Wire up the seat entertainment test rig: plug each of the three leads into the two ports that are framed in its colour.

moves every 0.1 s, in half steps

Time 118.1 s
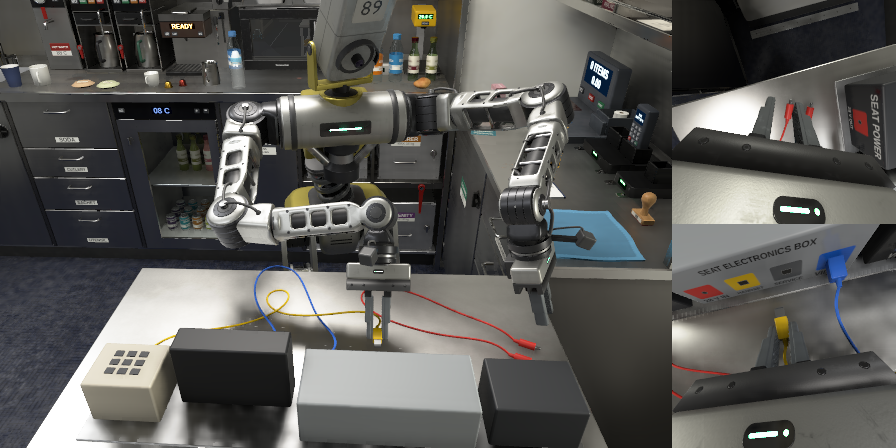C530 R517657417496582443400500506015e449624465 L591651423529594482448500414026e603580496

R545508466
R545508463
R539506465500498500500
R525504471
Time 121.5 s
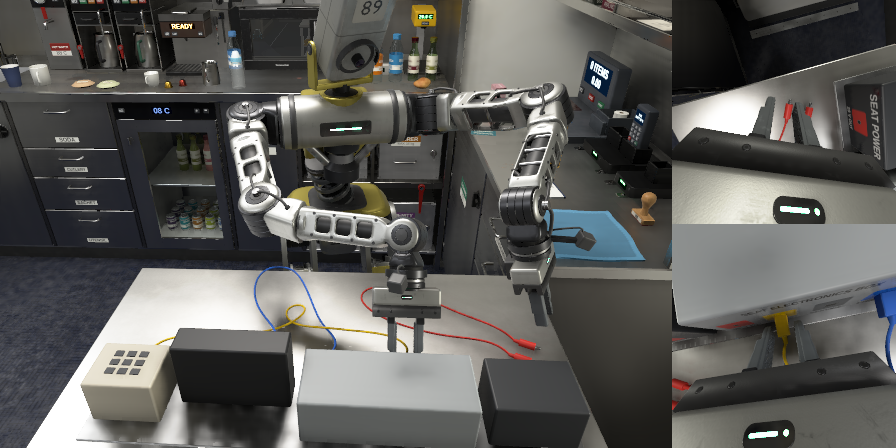C530 R526658402496583444400500507029e464618465 L590652422529594482449500414026e602580495

R484436542e470486490 L462514463500496500500
R470418556500500500531e453480488 L457516457500496500500
R455412567e441458485 L463512465500496500500
R446414571e432438487 L475508477
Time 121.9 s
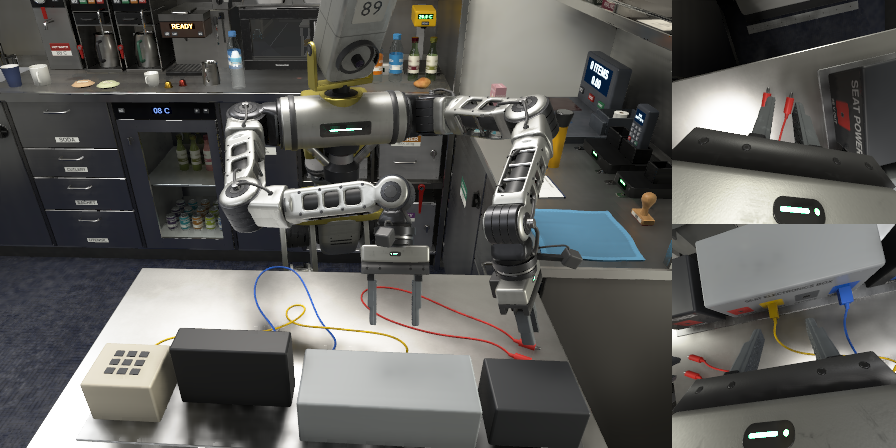C530 R521642413497582443400501506060e454613463 L582655414530594484452500412026e593584487

R441422570e428430492 L488504487499498498500
R443434564e436426498 Le492502496
R455452547e452434504 L502500499500500500500
R471468532e466448505
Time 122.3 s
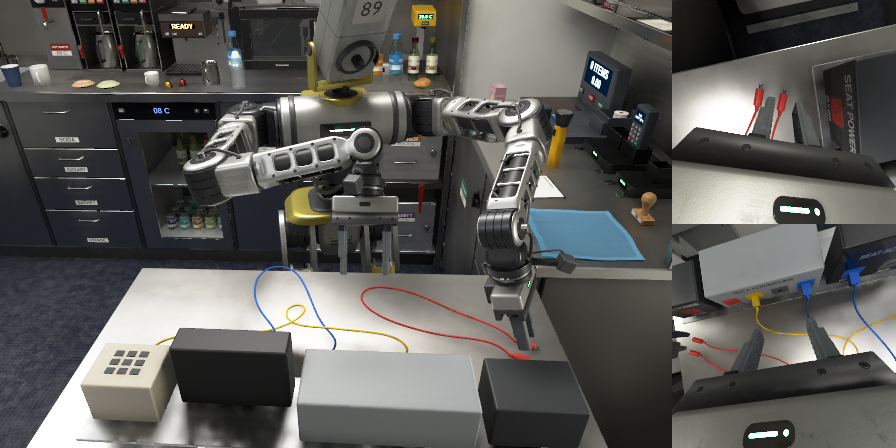C530 R509627426497582443400501506060e441598462 L580655412530594484453500412026e590585486

R487486515
R495496504
hold
hold
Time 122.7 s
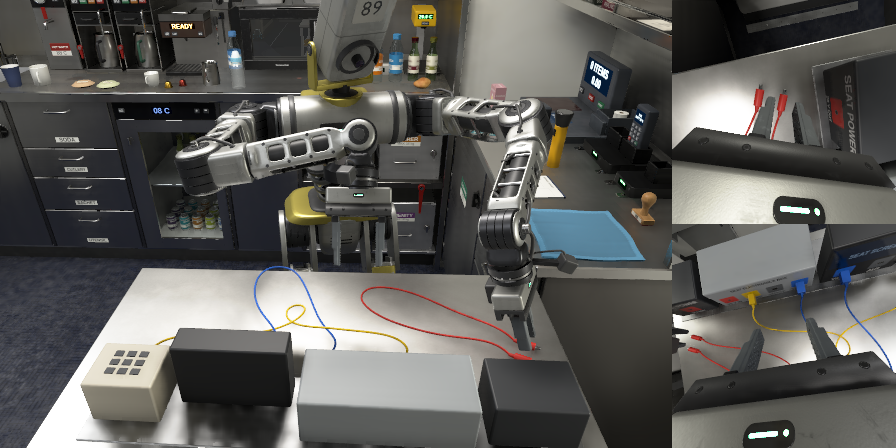C530 R507626428497582444400500507060e439595462 L580655412530594484452500412026e590585486

L498510501
L498524501
L500538500
L500544500
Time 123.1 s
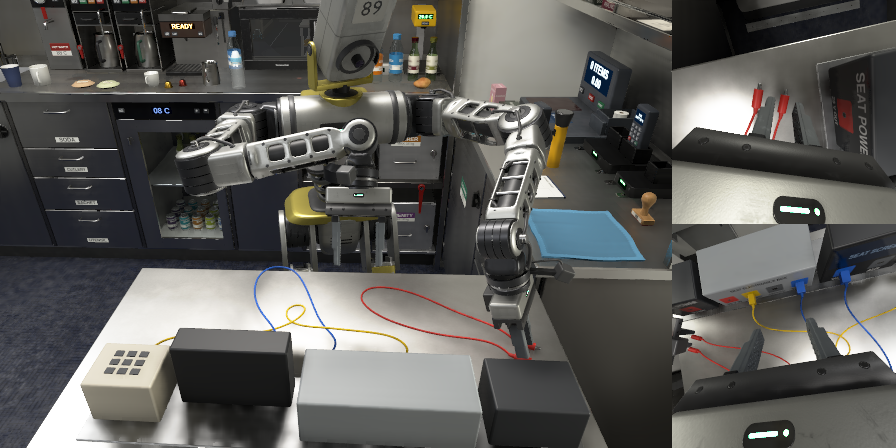C530 R507626428497583444400500507060e439595462 L580661412530594484452500412026e590588485

L497536500
L497526500
L500512500
L500504500500500500474
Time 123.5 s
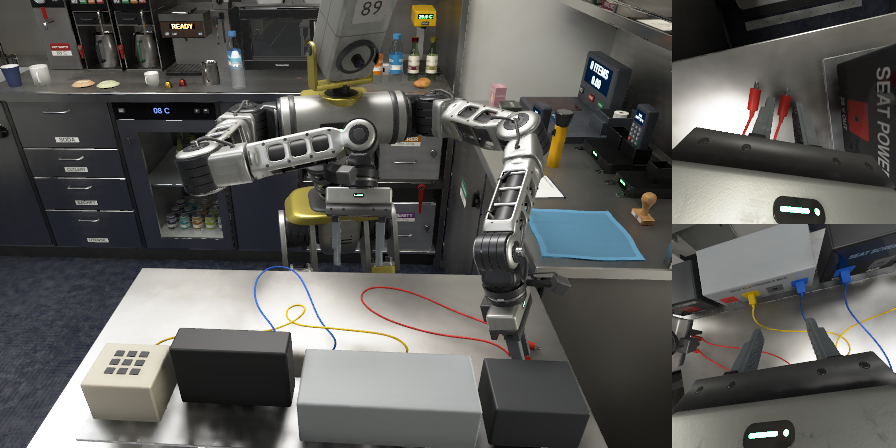C530 R507626428497583444400500507060e439595462 L580666412530594484452500412026e590591484

hold
hold
hold
L500496500
L500482500500502500500
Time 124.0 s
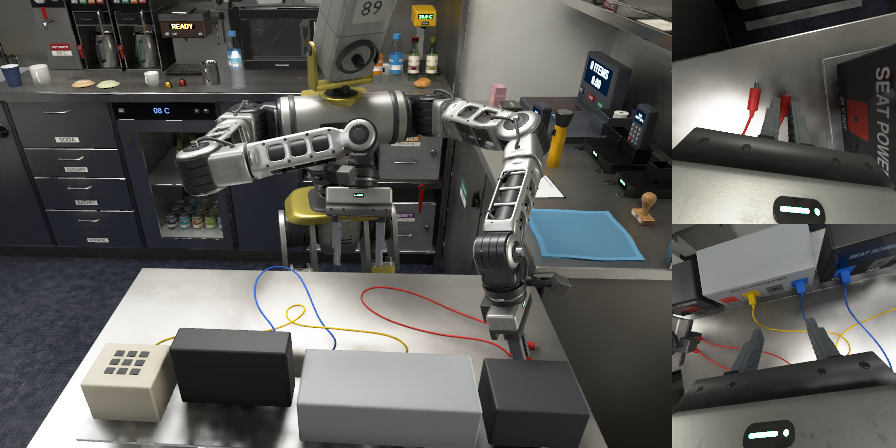C530 R507626428497583444400500507060e439595462 L580666412530594484452500412012e590591484

L494466499500506500500
L477458500500522500500e502470506
L460462497500538500500
L449474496500548500500
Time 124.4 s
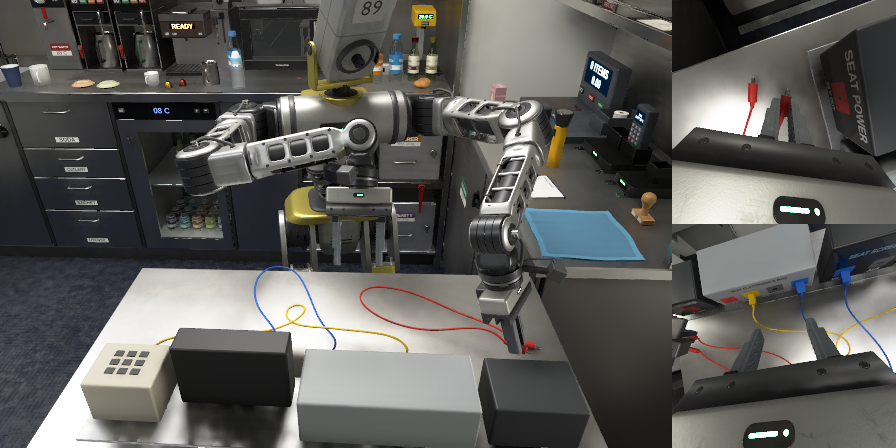C530 R507626428497583444400500507060e439595462 L575658412527594479439500421012e590586486

R500500500 L445486494500552500500
L444492495500552500500
L444496495500552500500
L448500494500550500500e496500498
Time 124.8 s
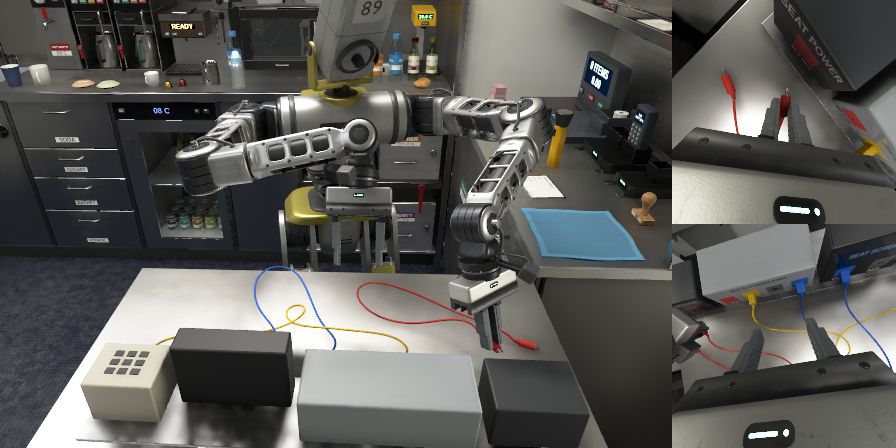C530 R507626428497583444400500507060e439595462 L563656411518594470414500450012e591585486

L454502495500544500500e492498496
L460502497500536500500
L469502499500530500500
L476502498501522502500
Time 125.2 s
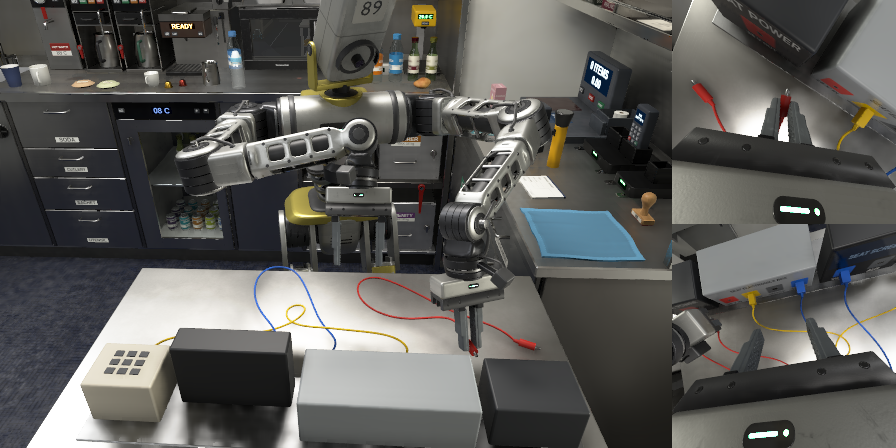C530 R507626428497583444400500507060e439595462 L554656410509594467403501476012e590585485

L484500499501514502500
hold
hold
hold
hold
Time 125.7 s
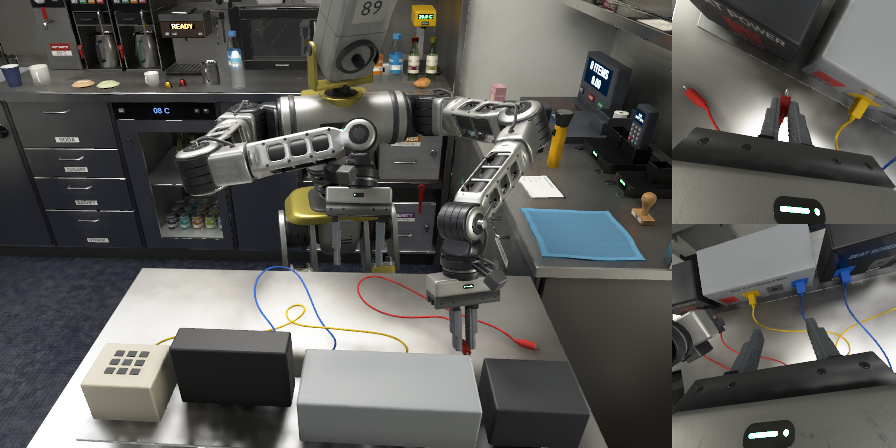C530 R507625428497583444400500507060e439595462 L552656410506594467402500482012e590586485

hold
L488502497500508500500
L474506492500518500500
L460508487499528498500
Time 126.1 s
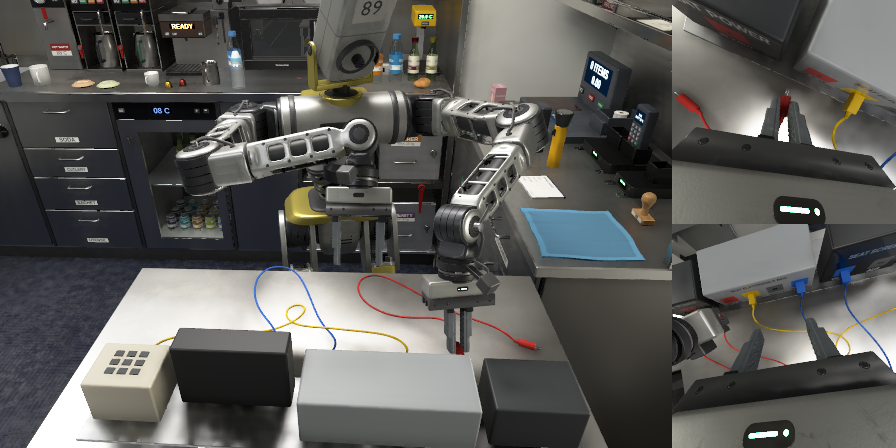C530 R507626428497583444400500507060e439595462 L549657409503594466400500491012e588587484

L458506482497530500500
L466504478498524501500
L480502477500514500500
L489502483500506500500
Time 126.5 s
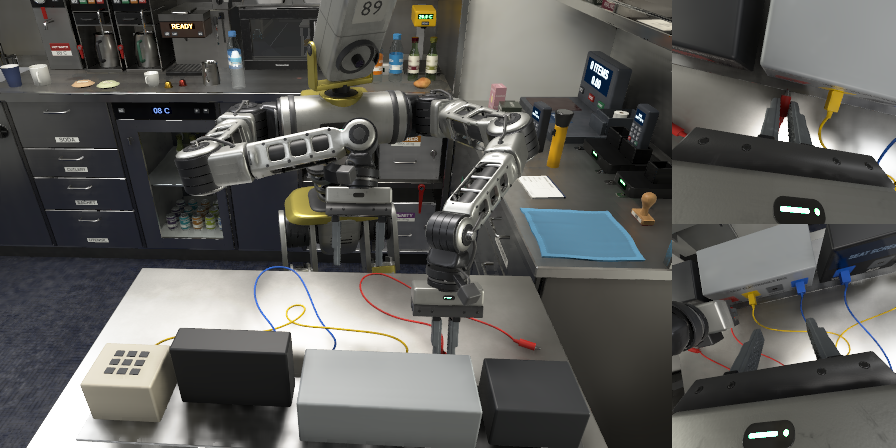C530 R507626428497583444400500507060e439595462 L543658404498594466400500507012e584590482

L496500485
L499498486
L500500487
L500500487
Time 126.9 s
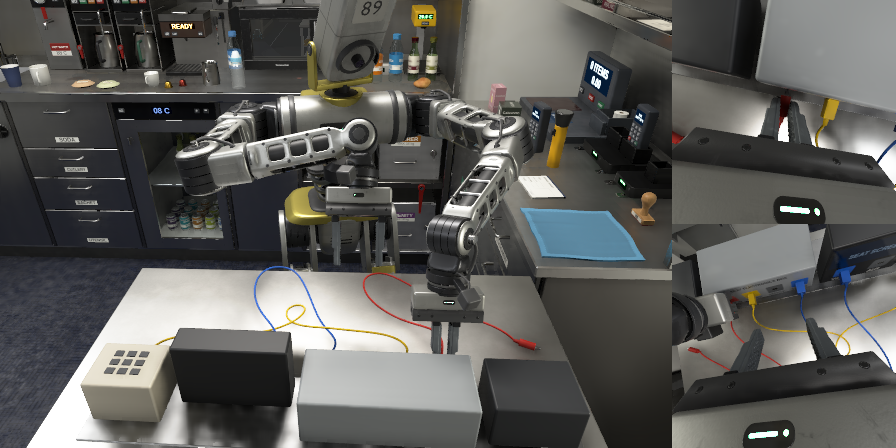C530 R507625428497582444400500507060e439595462 L542658402498594466400500507012e581592481

L500500487
L499500483
L500502480
hold
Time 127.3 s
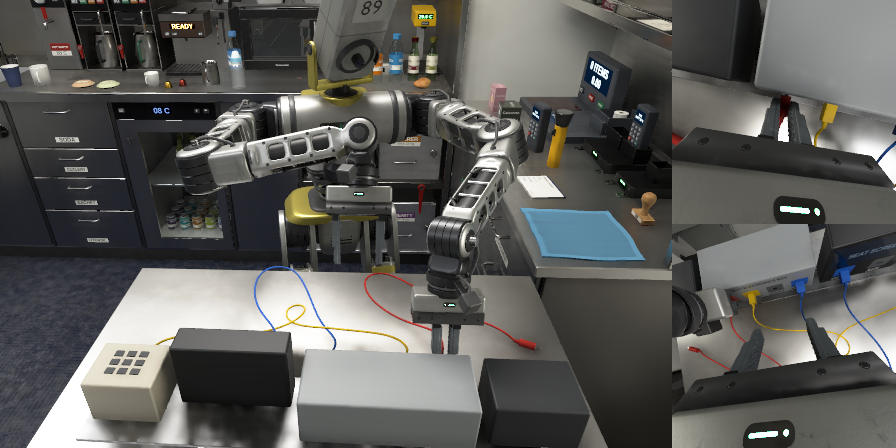C530 R508625429497582443400500507060e439595462 L542658401498594467400500507012e579593480

hold
hold
L500502477
L499502473
L499500476
